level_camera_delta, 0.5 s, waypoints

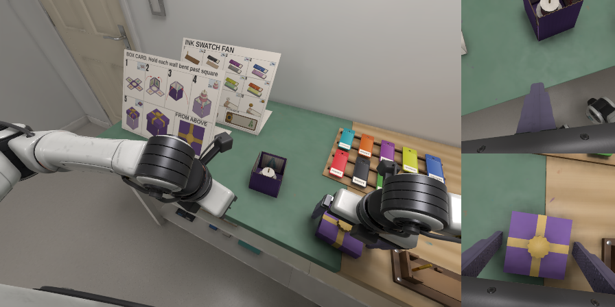R 285 472 179, 16 96 23, 83 0 -56, 122. L -24 420 226, 23 93 30, 80 0 -60, 0. Base. Camera 491, 0 73 68, 100 0 0

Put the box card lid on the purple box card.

R500500500500500501475 B500500500
